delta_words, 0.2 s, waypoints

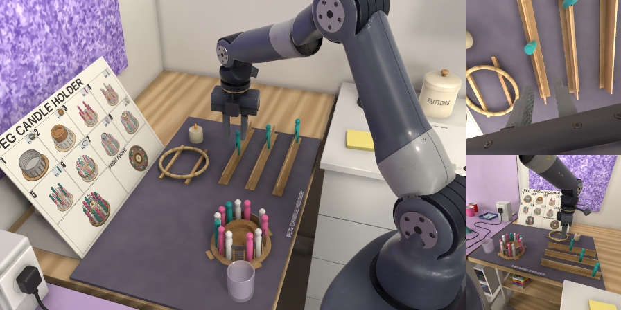R 2 651 950, -1 100 -1, 98 1 -21, 30. Base. Camera 1567, 0 60 80, 100 1 0

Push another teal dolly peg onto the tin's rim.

R right 7 down 4 away 53 tipaway 1 cw 5 B500500500
